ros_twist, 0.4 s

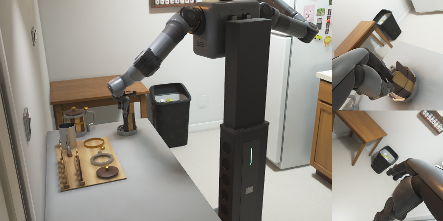R 374 -477 1343, 0 0 -100, 100 0 0, 96, tips 17 -13 122, 29 106 123, 6 107 125, -18 107 121. L 359 409 943, 3 -1 -100, -84 54 -3, 0, tips 17 -39 123, 24 -56 125, 6 -55 125, -13 -42 57. Base. Camera -1295 1072 1603, 82 -45 -34, -49 -87 -3

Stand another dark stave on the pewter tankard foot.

right_twist: {linear: {x: 0.000, y: 0.000, z: 0.000}, angular: {x: 0.00, y: 0.00, z: 0.00}}
right_gripper: {position: 0.096}
right_thumb: {thumb_x: 0.000, thumb_y: 0.000, thumb_z: 0.000}
right_index: {index_x: 0.000, index_y: 0.000, index_z: 0.000}
right_middle: {middle_x: 0.000, middle_y: 0.000, middle_z: 0.000}
right_ring: {ring_x: 0.000, ring_y: 0.000, ring_z: 0.000}
left_twist: {linear: {x: -0.001, y: 0.001, z: -0.007}, angular: {x: 0.00, y: 0.00, z: 0.00}}
left_gripper: {position: 0.000}
left_thumb: {thumb_x: 0.000, thumb_y: 0.000, thumb_z: 0.000}
left_index: {index_x: 0.000, index_y: 0.000, index_z: 0.000}
left_middle: {middle_x: 0.000, middle_y: 0.000, middle_z: 0.000}
left_ring: {ring_x: 0.000, ring_y: 0.000, ring_z: 0.000}
cmd_vel: {linear: {x: 0.000, y: 0.000}, angular: {z: 0.000}}
